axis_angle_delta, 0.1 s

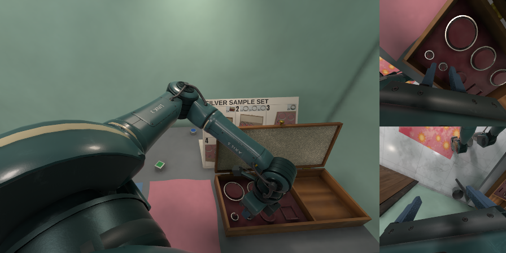R 276 -378 345, 0 0 -100, 0 100 0, 110. L 384 105 60, 0 9 -100, 99 -15 -1, 32. Base. Head 47 37. Camera 88 64 568, 54 59 -60, 74 -68 0

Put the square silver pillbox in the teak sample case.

right position: 0.0 0.0 0.0
left position: -1.5 3.2 1.8; rotation: 0.02 0.05 -1.00 0.3; gripper: 6.4
base: 0.0 0.0 0.0
head: -0.1 0.0
